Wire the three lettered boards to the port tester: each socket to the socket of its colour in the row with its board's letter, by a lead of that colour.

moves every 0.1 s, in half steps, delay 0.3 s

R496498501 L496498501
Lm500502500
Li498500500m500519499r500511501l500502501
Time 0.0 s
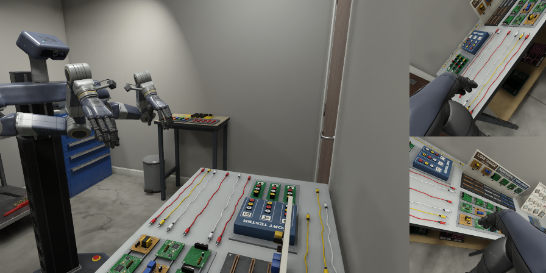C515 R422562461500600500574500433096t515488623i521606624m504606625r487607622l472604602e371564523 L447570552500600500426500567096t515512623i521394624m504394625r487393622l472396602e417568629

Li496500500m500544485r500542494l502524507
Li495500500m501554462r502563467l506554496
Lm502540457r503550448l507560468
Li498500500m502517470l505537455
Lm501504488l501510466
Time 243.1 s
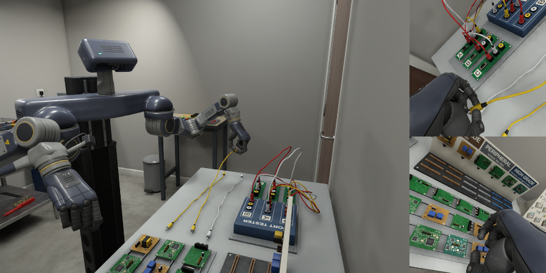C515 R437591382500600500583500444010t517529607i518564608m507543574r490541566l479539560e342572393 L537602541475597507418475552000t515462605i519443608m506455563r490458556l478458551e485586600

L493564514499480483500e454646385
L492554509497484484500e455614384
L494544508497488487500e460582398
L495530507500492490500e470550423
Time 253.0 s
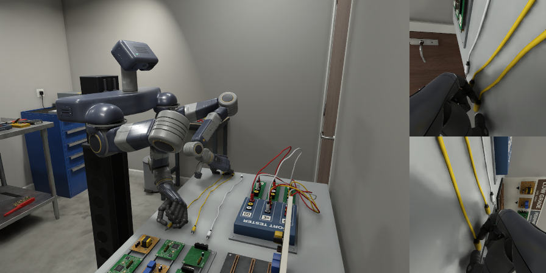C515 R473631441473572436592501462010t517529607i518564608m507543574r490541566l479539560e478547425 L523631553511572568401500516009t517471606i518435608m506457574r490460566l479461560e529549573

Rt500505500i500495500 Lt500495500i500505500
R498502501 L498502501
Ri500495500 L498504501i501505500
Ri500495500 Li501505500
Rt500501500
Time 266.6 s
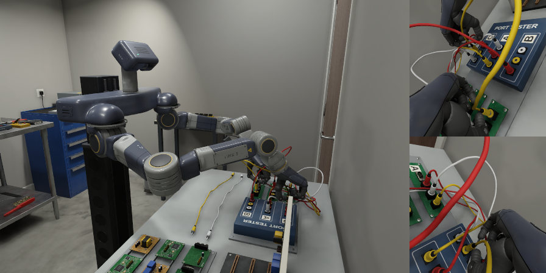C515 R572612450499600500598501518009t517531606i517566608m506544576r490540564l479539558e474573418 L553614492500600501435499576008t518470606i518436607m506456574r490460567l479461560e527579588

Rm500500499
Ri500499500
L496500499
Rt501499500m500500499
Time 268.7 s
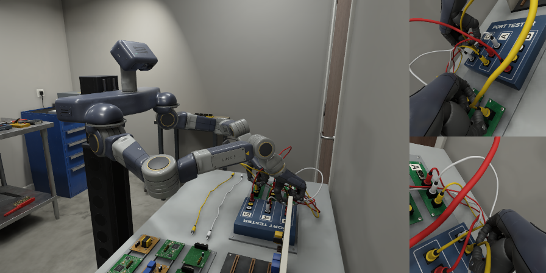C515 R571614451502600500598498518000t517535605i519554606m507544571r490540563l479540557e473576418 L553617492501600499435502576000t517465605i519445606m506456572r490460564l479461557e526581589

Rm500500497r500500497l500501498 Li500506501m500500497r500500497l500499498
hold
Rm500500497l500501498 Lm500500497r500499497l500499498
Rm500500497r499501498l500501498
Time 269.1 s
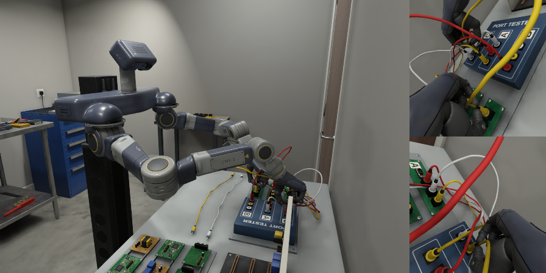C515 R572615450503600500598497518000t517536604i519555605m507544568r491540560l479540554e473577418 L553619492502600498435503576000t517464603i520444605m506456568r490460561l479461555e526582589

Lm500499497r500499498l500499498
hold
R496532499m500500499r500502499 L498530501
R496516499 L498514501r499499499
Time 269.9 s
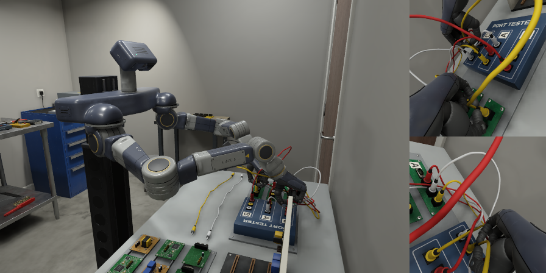C515 R572615450501600500598499518000t517536604i519554606m507545563r490542556l478542551e474577418 L553619491501600499435501576000t517464604i519445606m506455563r490459557l478459551e526582589

hold
Ri501495497 Lt500496498i501504497
Lt500497499i501504498r500499500
Rt501504498 Lt500498499i500503498m500500502r500500502l501500501
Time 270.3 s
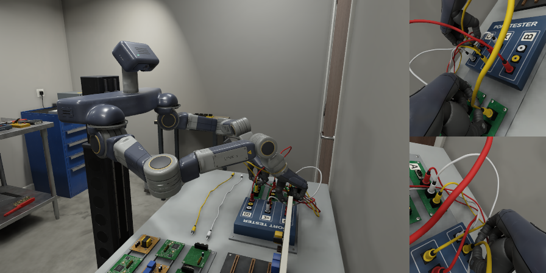C515 R572613450500600500598500518000t517537606i519553608m507545563r490542556l478541551e473574417 L554616492500600500435500576000t518463606i519447608m506455563r490458556l478459551e527580589

Lm500500503r500501503l501501502
Ri501494497 Lm500501503r500501503l501501503
Lm500501503r500501502
R494494500t501503498i501496497m500500501r500500501 L497494503t500499499i500502498m500500502r500500502
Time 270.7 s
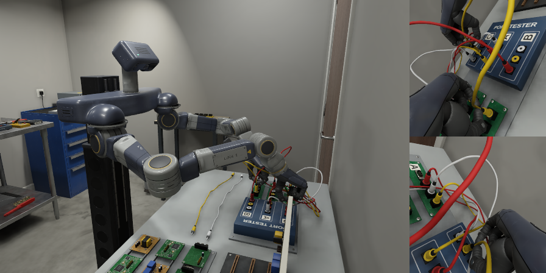C515 R572613450500600500598500518000t517538606i519553608m507545563r490542556l478541551e473574417 L553616492500600500435500576000t518462606i519447608m506455563r490457556l478459551e527580589

R492486496t500498500i500502499m500499505r500500503l500499501 L498486507t500503500i500497499m500499503r500500502l500500502
R487474488t500493501i499509499m500498508r500498508l501498506 L500476517t500507500i499491499m500499504e500484506
R479464482497502499500t500491503i499511500m500499505r500498505l500498505 L501468525502498499500t500508502i499490500m500500504r500500502e499478515
R463460475494504500500t500493501i499509500m500500503r500499503l500499503 L498460537505496496500t500506501r500500502l500500502e499470520
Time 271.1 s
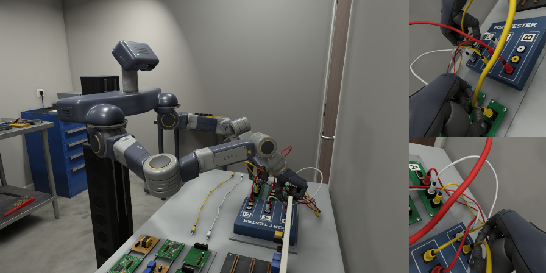C515 R572612450500600500598500518000t517538606i519553609m507545563r490542556l478541551e473574417 L553615492500600500436500576000t517462606i519446608m506456567r490458560l479460554e527580589

R441454472489504500500t500497499m499501505r500500502l500500502 L493452551511494494500t500502500m500500502r500500502
R418454474483506500500 L484452561514490491500m500501503r500500502l500500502
R401462480479510501500r500500502e442464457 L472464563517486488500r500500502
R392478488475512502500m500500501r500500502l501500502 L467478563521484486500
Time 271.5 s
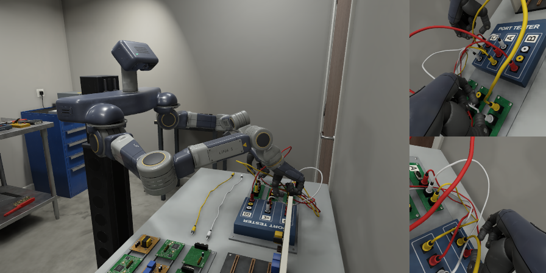C515 R567605446500600497599500517008t518530608i518564608m507543570r490541562l478539556e470571414 L554609497502600502434500575009t517470607i518437608m506456571r490458562l478460556e526575593

R391490493473512501500 L465488563524482485500r500501501l500501501
R392502494471512502500i500499500 L468498565526480484500r500501501
R392512494469514503500e458470483 L469506567526480484500e496462506
R396518495468514501500e466466489 L472514570526480482500r500501501l501500501e493464505
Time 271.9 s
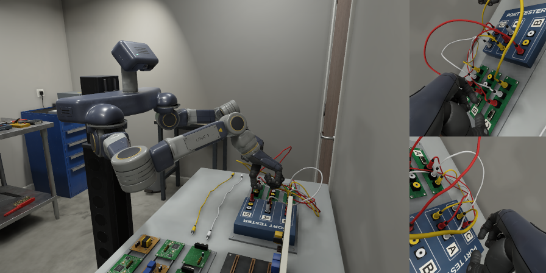C515 R547597441500598482600502510010t517529606i518565608m506544574r490541565l478539558e457564404 L549601511509599514427497569009t517470607i518436608m506457574r490458565l478460558e525567599

R399524496468514501500 L474518569527480482500
R403532497467516503500 L473524567528480484500e500464494
R408538497467516503500 L474530565528480484500e500446481
R412548498469514503500 L478542563526480482500e500434470
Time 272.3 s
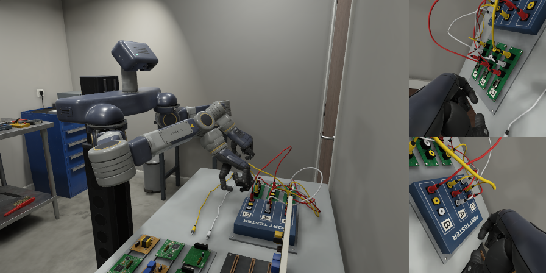C515 R524599439498592461600502499010t517529606i518565608m506544574r490541566l479539559e447558400 L543601526518592535417495556009t517470607i518436608m506457574r490460566l478461559e523559601

R415562499471514502500e540490517 L479554561524480483500e506450457
R432568499475512501500e554478527 L482560549519484487500e513480453
R457562499483506500500e553478530 L488558532512490491500e515494452
R477550500492504501500e537498521 L493550517508496497500e513498459
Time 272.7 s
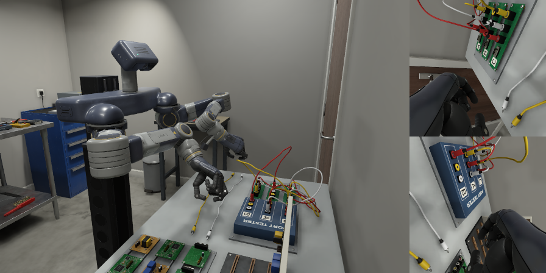C515 R504607437492580441599502488010t517529606i518565608m506544574r490541566l479539559e447555400 L538608542523580555409497542009t517470607i518436608m506457574r490460566l479461560e523548598

R488536502 L496536508504498499500e510508475
R494522500 L497522503e505512492
R498508501
hold
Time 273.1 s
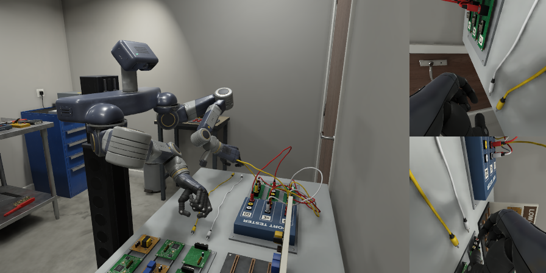C515 R493620436488572432598499482010t517529606i518565608m506544574r490541566l479539559e457552405 L536620550523572565406500534009t517470607i518436608m506457574r490460566l479461560e526545589

hold
R498500501
R500510500 L496508501
R502524499498502501500 L492522503500498500500
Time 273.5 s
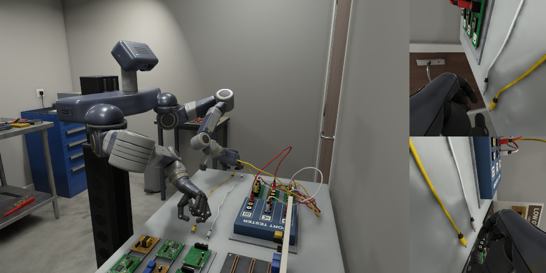C515 R492623436487572432598500482010t517529606i518565608m506544574r490541566l479539559e458554406 L535623550523572565406500534009t517470607i518436608m506457574r490460566l479461560e526546587

R502532499 L490530502
R500532500 L494528502
R498522501 L498518501
L496512501
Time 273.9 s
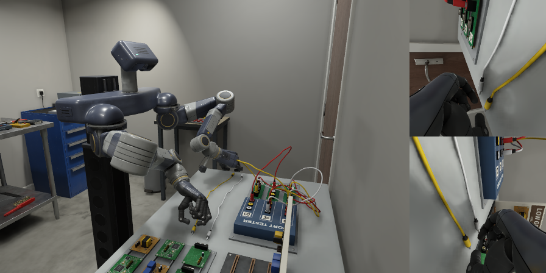C515 R493626436487572431598500481010t517529606i518565608m506544574r490541566l479539559e459556406 L535626551523572566406500533009t517470607i518436608m506457574r490460566l479461560e527548587

R499504503 L496506501
R499504503 L498506501
R498504501 L498506501
hold
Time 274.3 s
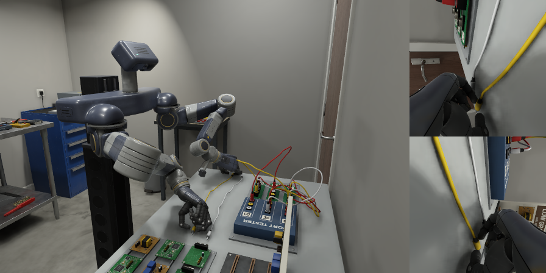C515 R493630436487571431598500481010t517529606i518565608m506544574r490541566l479539559e461559407 L534630551523572566406500533009t517470607i518436608m506457574r490460566l479461560e528552585

L498500501
Rt500500501
Lt501501500
Rt500505500i500495500 Lt500495500i500505500
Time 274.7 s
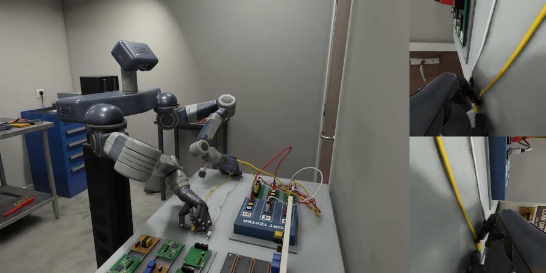C515 R493631436487571431598500481010t517529606i518565607m506544574r490541566l479539559e461560407 L534631551523572566406500533009t517470606i518436608m506457574r490460566l479461560e528553585

R498504501 L498502501
L498504501i500505500
Ri501495500 Li501505500
hold
Rt500501500i500495500 Lt501499500i501505500
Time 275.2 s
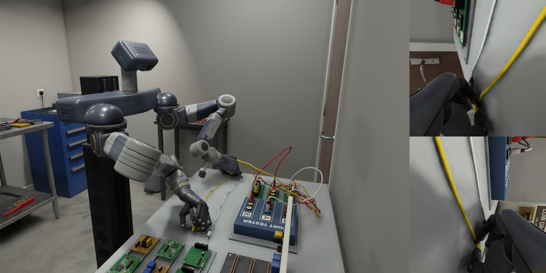C515 R493631436487571431598499481005t517533606i518562608m506543574r490541566l479539559e461560407 L534631551523572566406500533003t517466606i518439608m506457574r490460566l479461560e528553585

Rt500502500i500495500 Lt501501500i500501500
Rt500503500i500500501 Lt502492495i502510495m500500499r500500498l500500499
Rt501503498i501495498m500500499 L496504501501500502500t503481488i504518488m500500497r500500497l500500497
Rt502514491i503486491m500500497r500500498l500500498 Lt504474482i506524482r500500497
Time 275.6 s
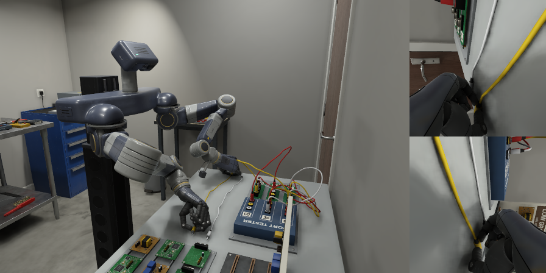C515 R493631436487571431598499481002t517535606i518559608m506543574r490541566l479539559e461560407 L534631551523572566405501533001t517465607i518442608m507457574r490460566l479461560e528553585

Rt504522484i506477483r500500497 Lt504475482m500500497r500500497l501500497
Rt504525482i506476481m500500497l501500497 Lt504474481i506525481m500500497r500500497
Ri506475481m500500497r500500497 Lm500500497r500500497l501499498
Rt504525481m500500497r500500497l501501498 Lm500500497r500500497l500499498
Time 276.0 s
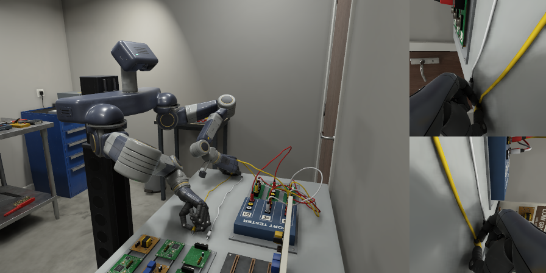C515 R493631436487572431598499481000t517536605i518559607m506544572r490541564l479539558e461560407 L534631551523572566405500533000t517464606i518442608m507457571r490460563l479461557e528553585

Rm500500497r500500497l500500498
Rt504525481i506474480l501499499 Lt504474480i506526480m500500497r500499497l500500498
hold
Rl501499500 Lm500500497l500499498
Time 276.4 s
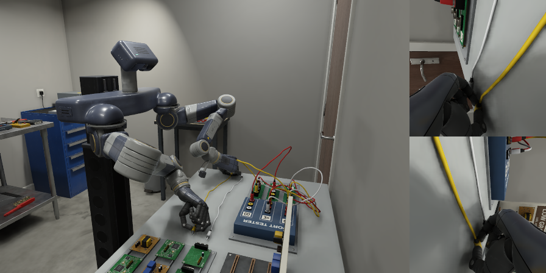C515 R493631436487571431598500481000t517537606i518559607m506544569r490541561l479540555e461560407 L534631551523572566405500533000t517464606i518442608m507457568r490460560l479460554e528553585

hold
Lm500499498r499499499
hold
hold
Lm500499500r500498499l500500499
hold
hold
Li506526479l502503503
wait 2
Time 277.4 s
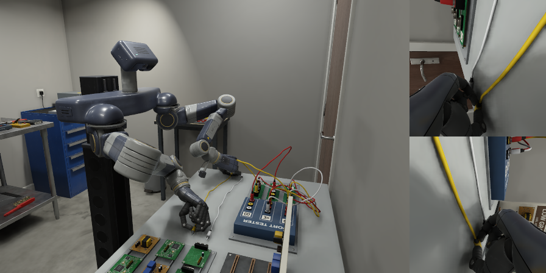C515 R493631436487571431598500481000t517537606i519559608m506544567r490540560l480538554e461560407 L534631551523572566405500533000t517464606i518442608m507455563r490457556l478459551e528553585

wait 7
Le500524513
Le501538525
R498502501 L498502501e499534522
R499494503503502501500 L497494499498500501500e498502507
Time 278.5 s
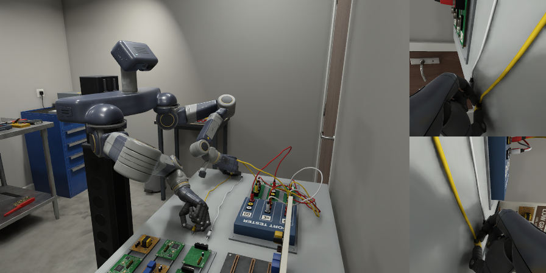C515 R493631436487572431598500481000t517537606i519559608m506544567r490540560l480538554e461560407 L534631551523572566405500533000t517464606i519442608m507455563r490457556l479462553e528553585

R499484504504502501500 L495484498496500501500e498480505
R499470504508500497500e482478492 L496470495493502505500
R498460507515500495500e463468481 L496460495488502509500
R498450507523502494500e442466474 L497450497479504512500
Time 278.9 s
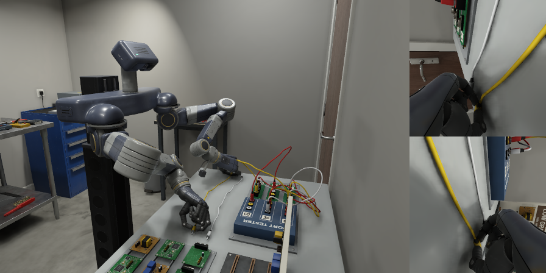C515 R493630437486572432598500480000t517537606i519559608m506544567r490540560l480538554e461560407 L534630550522573565405500533000t517464606i519442608m507455563r490457556l479462553e528558589

R502444506530502494500e421468469 L498446494473506514500e459474587
R506442506533502490500e413476470 L500442489469506515500e452496590
R510442509535502490500e416498473 L506442481468506518500e453516583
R516442514535502492500e427520475 L511442473468506518500
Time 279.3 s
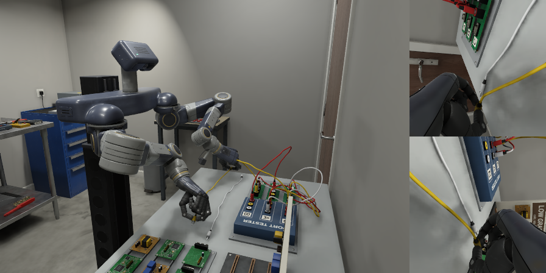C515 R494621438488581443598500479000t517537606i519559608m506544567r490540560l480538554e453554403 L534621549518581555406497535000t517464606i519442608m507455563r490457556l479462553e524551597

R521442516535500492500e447538483 L517442464468506518500e474526541
R526442518535500492500 L519440457468506518500e488534526
R526444520535502492500 L517442453468506518500
R527446522535502490500 L518448451468506518500
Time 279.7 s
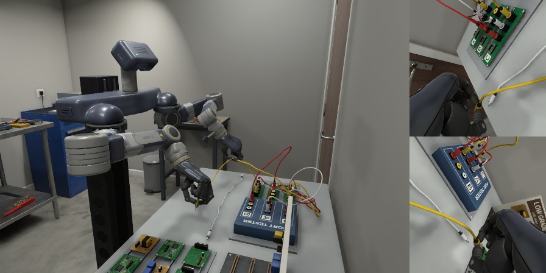C515 R497609441493594466598499478000t517537606i519559608m506544567r490540560l480538554e435553397 L535609543509594534409494541000t517464606i519442608m507455563r490457556l479462553e515552614

R528450524535502490500 L520452448467506516500
R528456526535502492500 L519458446467506516500
R529462528535502492500 L518466445468506518500
R531468527535502492500e507528502 L518474445468506518500e519532481
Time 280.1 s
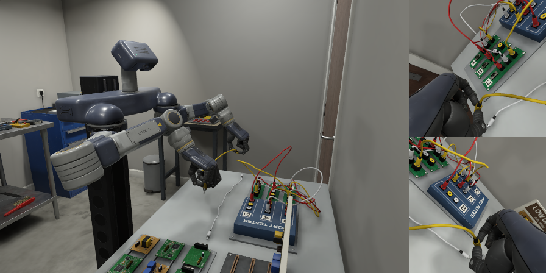C515 R503597447500600492597498477000t517537606i519559608m506544567r490540560l480538554e430559395 L539597531496599510412492547000t517464606i519442608m507455563r490457556l479462553e514558616

R531474527537502491500 L518478445468506518500e515536482
R529478528536502489500 L518484443468506518500e515540477
R530482530535502490500 L519488440468506518500e516544473
R534488528535502492500 L521494439467506516500e513548472
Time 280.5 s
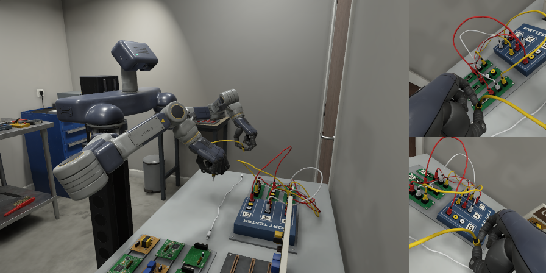C515 R511589454506598519597499475000t517537606i519559608m506544567r490540560l480538554e431565395 L543590518483598487415492553000t517464606i519442608m507455563r490457556l479462553e517565613

R535496528535502492500 L523502441467506516500e511556466
R540504524535502490500 L528510441468506518500e510558462
R547520519533502490500 L535524443468506518500e505560462
R558544509531502493500 L545544448469504515500
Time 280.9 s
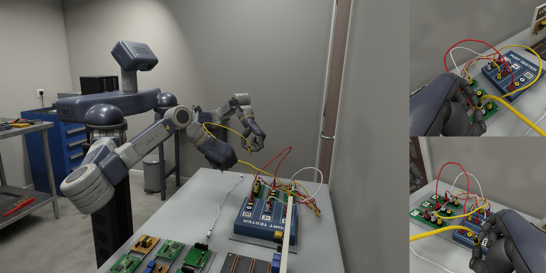C515 R518585461513589544596499473000t517537606i519559608m506544567r490540560l480538554e433574396 L547588504469588465419495559000t517464606i519442608m507455563r490457556l479462553e520573607

R566562500527502492500 L554564455475504513500
R563578492521502494500 L555580465483502511500
R554582489513502495500e504558528 L549582476488500507500
R537574491e501538521 L535572485
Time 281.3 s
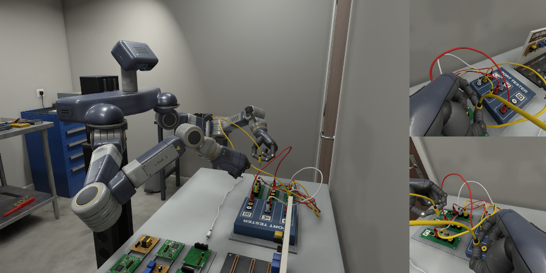C515 R530592464518574564596500472000t517537606i519559608m506544567r490540560l480538554e436588400 L556594491456574448422498563000t517464606i519442608m507455563r490457556l479462553e522587598

R521558493 L521558493499500498500
R509542497 L509542497
R504526499 L504528501
R500512500 L503516501
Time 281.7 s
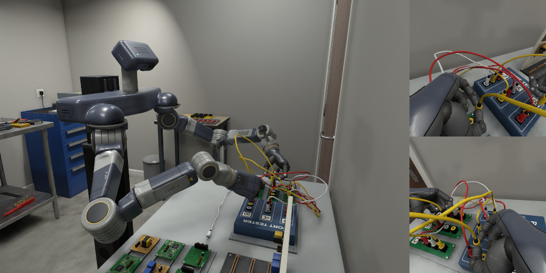C515 R542609462521568570596500472000t517537606i519559608m506544567r490540560l480538554e436602407 L566612486453568444423500564000t517464606i519442608m507455563r490457556l479462553e520599588

hold
hold
hold
R500498500
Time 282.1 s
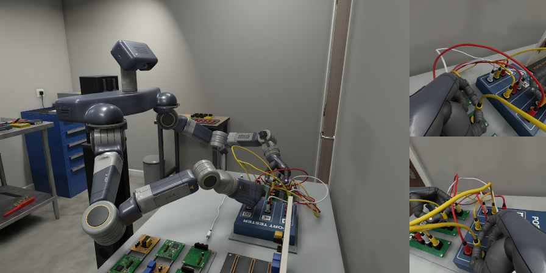C515 R542613462521568570596500471000t517537606i519559608m506544567r490540560l480538554e436604408 L567615485454569444423500564000t517464606i519442608m507455563r490457556l480461552e520600588

hold
R502498499
hold
R501498502
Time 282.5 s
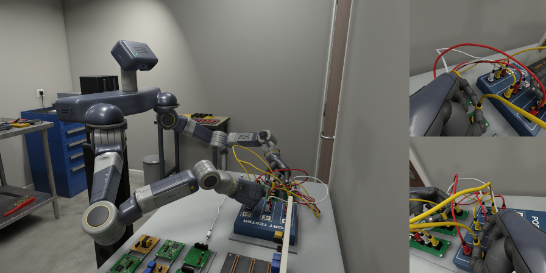C515 R542613462521569570596500471000t517537606i519559608m506544567r490540560l480538554e436604408 L567615485454569444423500564000t517464606i519442608m507455563r490457556l480461552e520600587

hold
hold
hold
R496502501499500503500 L496504501501500502500
R495504504495500504500 L496506501503500501500
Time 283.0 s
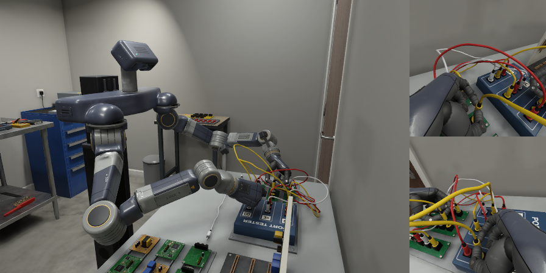C515 R543613462521569570596500471000t517537606i519559608m506544567r490540560l480538554e436604408 L567616485454569444423500564000t517464606i519442608m507455563r490457556l480461552e520600587

R497506503497500503500 L496508501
R499508503 L496512501
R498510501 L496516501
R500512500 L496518501e498504501
R500512500 L496518501
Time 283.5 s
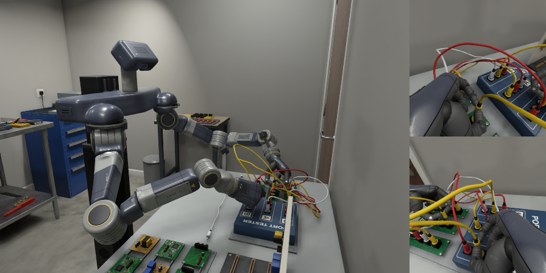C515 R542614462520570568596501471000t517537606i519559608m506544567r490540560l480538554e437603408 L567616485454570445423499564000t517464606i519442608m507455563r490457556l480461552e520599587

R498512501 L497516503
R498514501 L496522501
R498516501 L498522501
R498512501
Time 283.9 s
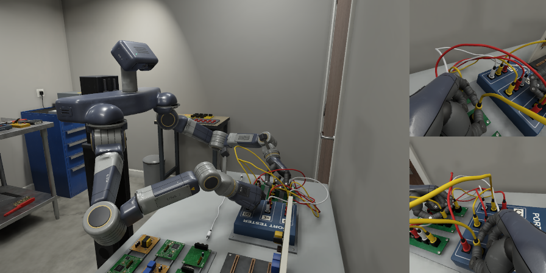C515 R542616462520570569596501471000t518537606i519559608m506544567r490540560l480538554e436605408 L567618485454570445423499564000t518464606i519442608m507455563r490457555l480461552e520600588

L496514501
hold
hold
hold
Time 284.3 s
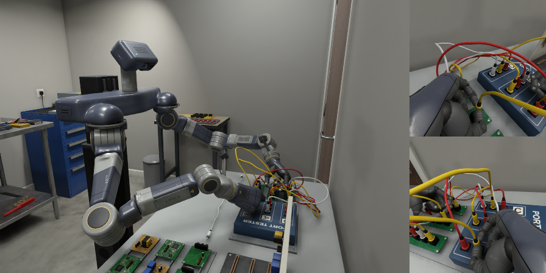C515 R542618462520570569596501471000t518537606i519559608m506544567r490540560l480538554e435606409 L567620485454570445423499564000t518464606i519442608m507455563r490456555l480461553e519601587

R499502503t502520486i504479486l500499500 L498504501t500490494i503515490m500501508r500503509l499499506
R498498501t500507496i501492496l500499500 L498500501t499508501i499493500r500503510
Rt500499500i500501500l500501500 L498498501t499509501i499492499r500502510l499499506
R498496501498498501500t500498500i500502500l500501500 L496496501500500500500t499509501i498490500r499501507l500500504
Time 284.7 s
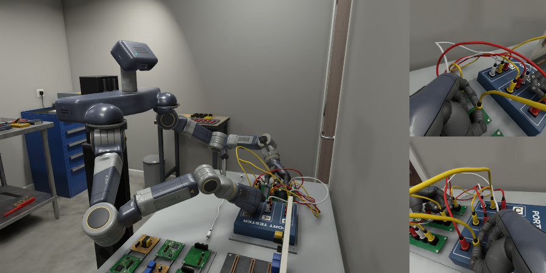C515 R542618462520570569596501471000t518537606i519558608m506544567r490540560l480538554e436606409 L567620485454570445423499564000t518464606i519442608m507456565r490457557l479461555e519601587

R498494501489494500500t500497500i500504500e511478490 L496494501506502494500t500502500i499495501m500500502r499501507l500500501
R499490503479488501500t500496500i499505500 L498490501512504485500i499496501r500501507
R501488504467480501500t500495500i499503500m500500503r500500502l500500502 L497486499523506477500t500498499m500500503
R501484504454474502500m500500505r500500504 L495482498532510470500t500498500i500499501
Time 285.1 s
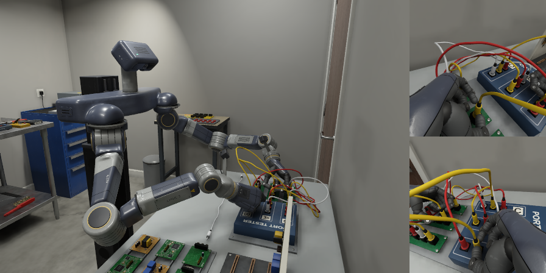C515 R542617462519571568596501472002t518535606i519560608m506544567r490540560l479539554e436606409 L567620485454571446423499564011t517472607i518436607m507456571r490459566l479461561e519601587

R501480502446470503500m500500505r500500504 L495480498537512461500t500499500i500500501r500501500e529434492
R499480504443468501500r500500504l500500502 L496480499540512458500i500502500r500500497l500500499
R500482506446468503500m500500502e554418497 L496480499539510460500i500503500r500500495
R500484506448470502500m500500502l500500502 L496484499536510464500
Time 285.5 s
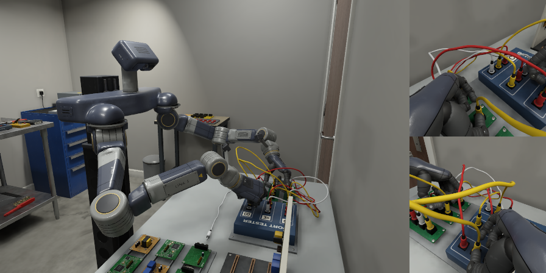C515 R542615461508588547599497488008t518530606i518564608m506543571r490540562l479539556e443595405 L567618486466587464427500569010t517470606i517433608m507456574r490460572l478461560e523593587

R499486504458476502500 L497488499530510470500
R499490503471484502500l500500501 L497492499520506480500r500500499
R498496501485492499500l500501501 L496494499511502490500i500501499
hold
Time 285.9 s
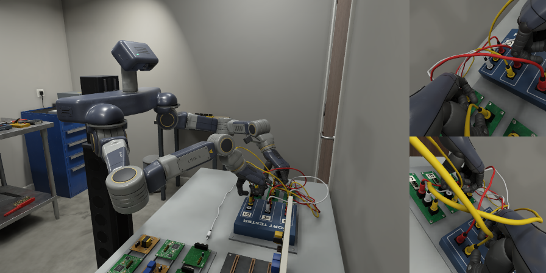C515 R542612461500600509599499513008t518530606i518564608m506543574r490540566l478538558e454578404 L568615486492599493434500575009t517470607i517436608m507456574r490460567l478461559e528579584

R498500501500500500500
L498500501
Rt500504500i501496500 Lt500496500i500504500
R498504501t500505500i501495500 L500504500499502498500t500495500i501505500
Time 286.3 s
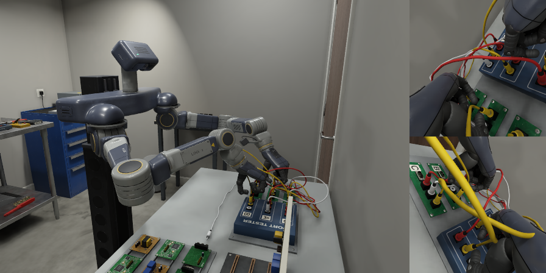C515 R542611461500600499598500518008t518530606i518564608m506543574r490540566l478539559e458573405 L568614487499600500435499576008t517470607i518436608m507456574r490460567l478461559e529575581

R498508501i501495500 L499508498i501505500
R497506499i500495500 L500508500499500498500i501505500
Rt500501500i500495500 Lt500499500i500505500
R498500501t499502500i500495500 Lt500498500i500505500
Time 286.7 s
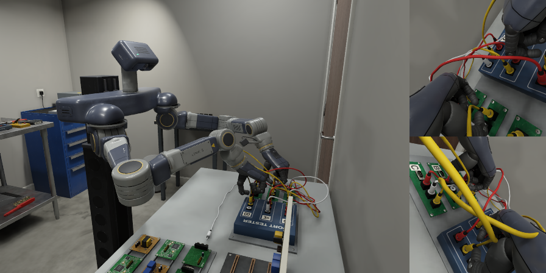C515 R542612461499600499598501518003t518534606i519560608m506543574r490540566l478539559e458574405 L568615486500600500435500576003t517466607i518440608m507456574r490460567l478461559e529576581

Rt500502500i501495500 Lt500498500i500505500
R497502503t500503500i500500499 L496500501t500497500i500499500
R498506505t500500499i500498498 L494506502t500499499i500502499r500499499
R498516505t501503498i501495497m500500498r500500498l501500498 L494516502t501496497i501506497m500500497r500500497l501500498e500502500
